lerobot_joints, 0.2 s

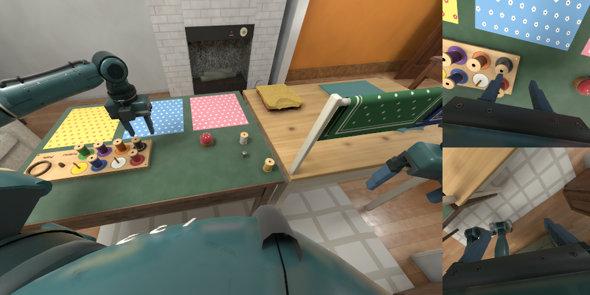R joints -28 119 22 121 109 -70 40, 369 -326 917, 0 0 -100, 0 -100 0, 110. L joints 76 73 -75 104 87 -93 55, 426 387 875, -1 0 -100, 42 -91 0, 54. Torso joints 315. Base. Head 15 48. Camera 105 20 1241, 65 17 -74, 26 -97 0
{"right_j1.pos": -27.8, "right_j2.pos": 119.3, "right_j3.pos": 22.2, "right_j4.pos": 121.0, "right_j5.pos": 108.6, "right_j6.pos": -69.9, "right_j7.pos": 40.3, "right_grip.pos": 100, "left_j1.pos": 76.5, "left_j2.pos": 73.0, "left_j3.pos": -75.1, "left_j4.pos": 103.6, "left_j5.pos": 86.8, "left_j6.pos": -93.0, "left_j7.pos": 55.0, "left_grip.pos": 49, "t1.pos": 315.4, "forward.pos": 0.0, "left.pos": 0.0, "turn_left.pos": 0.0, "pan.pos": 15.0, "tilt.pos": 48.0}

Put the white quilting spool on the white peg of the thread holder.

{"right_j1.pos": -27.9, "right_j2.pos": 119.3, "right_j3.pos": 22.2, "right_j4.pos": 121.0, "right_j5.pos": 108.5, "right_j6.pos": -69.8, "right_j7.pos": 40.3, "right_grip.pos": 100, "left_j1.pos": 76.7, "left_j2.pos": 65.8, "left_j3.pos": -74.7, "left_j4.pos": 103.2, "left_j5.pos": 85.8, "left_j6.pos": -94.3, "left_j7.pos": 61.5, "left_grip.pos": 49, "t1.pos": 315.9, "forward.pos": 0.0, "left.pos": 0.0, "turn_left.pos": 0.0, "pan.pos": 15.0, "tilt.pos": 48.0}
